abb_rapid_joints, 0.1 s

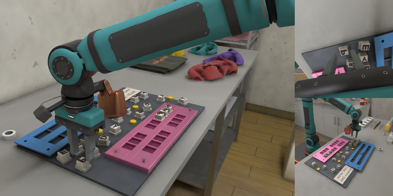R joints -23 -1 114 0 67 103, 575 218 57, 0 -1 -100, 98 18 0, 39. Camera 116 527 437, 59 -70 -40, -75 -66 4
MoveAbsJ [-23.1,-1.1,114.0,-0.3,67.0,102.6], vmax, fine, tool0;
g_MoveTo 39.0;

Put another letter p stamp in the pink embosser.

MoveAbsJ [-23.2,-0.9,114.1,0.0,66.7,102.6], vmax, fine, tool0;
